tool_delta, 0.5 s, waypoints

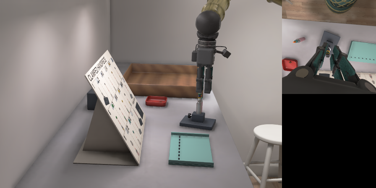R 235 348 1305, 0 100 1, -28 1 -96, 19. Camera 497, 0 28 96, 100 -2 0

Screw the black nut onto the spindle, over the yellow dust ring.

R499496500500500461487
